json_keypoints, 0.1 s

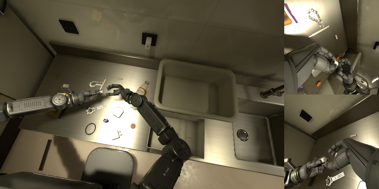R 532 -4 947, -25 95 -18, 91 16 -39, 29, tips 13 19 104, 20 60 105, 5 60 105, -8 34 56, -18 33 50. L 518 46 938, 25 -95 17, -52 2 85, 8, tips 13 -30 104, 20 -51 106, 5 -50 105, -8 -36 48, -18 -35 43. Base. Camera 248 -212 1666, 38 2 -92, 16 -99 5
{"right": {"points": [561.2, -118.5, 967.8, 509.4, -8.2, 956.1, 553.7, -0.2, 937.3], "thumb": [12.6, 18.6, 104.2], "index": [20.1, 59.9, 105.2], "middle": [5.1, 59.9, 104.9], "ring": [-8.3, 33.6, 55.7], "little": [-18.0, 32.8, 50.0]}, "left": {"points": [488.0, 160.7, 917.9, 510.5, 46.6, 950.3, 524.9, 46.0, 926.7], "thumb": [12.9, -29.9, 104.4], "index": [19.9, -50.7, 105.7], "middle": [5.3, -49.6, 105.1], "ring": [-8.1, -35.6, 47.8], "little": [-18.2, -34.9, 43.4]}, "base": [0.0, 0.0, 0.000]}

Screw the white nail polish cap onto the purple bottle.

{"right": {"points": [557.4, -99.9, 965.0, 505.7, 10.4, 953.3, 549.9, 18.4, 934.5], "thumb": [12.5, 18.3, 104.2], "index": [20.1, 60.1, 105.2], "middle": [5.1, 60.5, 105.0], "ring": [-8.4, 33.7, 56.1], "little": [-18.1, 32.8, 49.8]}, "left": {"points": [487.9, 160.7, 917.9, 512.4, 46.5, 947.0, 522.8, 46.1, 929.9], "thumb": [13.7, -37.4, 102.2], "index": [19.2, -46.2, 103.9], "middle": [5.2, -46.3, 103.9], "ring": [-8.3, -34.9, 48.4], "little": [-17.7, -34.4, 43.8]}, "base": [0.0, 0.1, 0.000]}
